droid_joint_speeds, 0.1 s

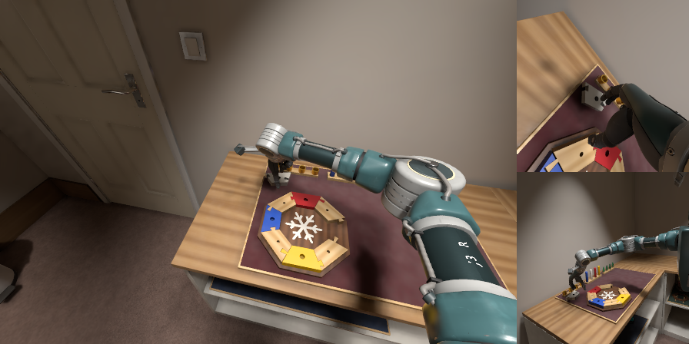R joints 82 21 -92 78 53 -80 62, 646 -43 91, -16 -19 -97, 98 -9 -15, 74, tips 15 2 124, 23 91 126, 7 91 125, -10 41 66, -21 39 59. Torso joints 643. Base. Camera 136 2 608, 72 4 -70, 5 -100 0

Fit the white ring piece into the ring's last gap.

[-0.06, 0.03, -0.03, -0.14, 0.03, 0.27, -0.57, 0.23, 0.000, 0.000, 0.000, 0.000, 0.000, 0.000, 0.000, 0.000, 0.000, 0.000, 0.000, 0.000, 0.000, 0.000, 0.000, 0.000, 0.000, 0.000, 0.00]
